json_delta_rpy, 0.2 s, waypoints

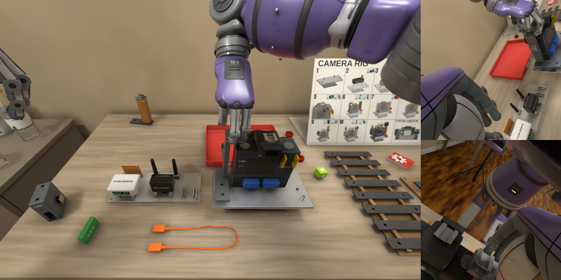R 480 -51 218, 0 2 -100, -100 2 0, 26, tips 15 26 124, 23 67 125, 6 68 125, -10 43 56. L 388 276 319, 0 0 -100, -77 64 0, 14, tips 15 -32 124, 23 -61 126, 7 -62 125, -10 -40 66. Base. Head 0 40. Camera 189 0 439, 77 0 -64, 0 -100 0

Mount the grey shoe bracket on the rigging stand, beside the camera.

{"right": {"position": {"x": 0.0, "y": -0.5, "z": -3.1}, "grip": 0.12, "thumb": {"thumb_x": 2.4, "thumb_y": 27.0, "thumb_z": -9.8}, "index": {"index_x": -1.7, "index_y": -14.8, "index_z": -4.2}, "middle": {"middle_x": -0.5, "middle_y": -12.8, "middle_z": -4.9}, "ring": {"ring_x": 0.0, "ring_y": 0.0, "ring_z": -0.1}}, "left": {"position": {"x": -0.1, "y": 0.0, "z": 0.0}, "thumb": {"thumb_x": 0.0, "thumb_y": -0.1, "thumb_z": 0.0}, "index": {"index_x": -0.5, "index_y": 0.0, "index_z": 0.1}, "ring": {"ring_x": 0.0, "ring_y": 0.0, "ring_z": 0.1}}, "base": {"forward": -0.1, "left": -0.2, "turn_left": 0.0}}
